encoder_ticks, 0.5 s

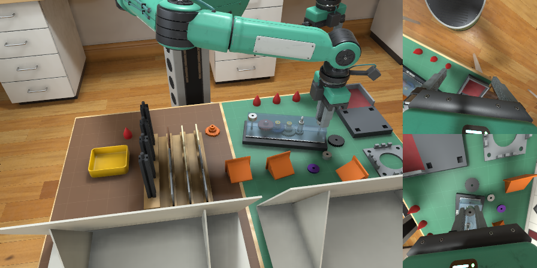R joints 97 2 -103 64 -79 81 -12, 672 66 79, 0 0 -100, 95 -31 0, 23. L joints 91 54 -80 126 97 -98 73, 451 218 153, 0 0 -100, 0 100 0, 110. Torso joints 520. Camera 1158 -494 673, -67 29 -68, 43 90 -5
3146,2072,875,2775,1153,2972,1917,23,3086,2660,1134,3487,3150,932,2882,110,520

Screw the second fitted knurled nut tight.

3167,2069,839,2780,1188,2949,2654,0,3086,2660,1134,3487,3150,931,2882,110,520
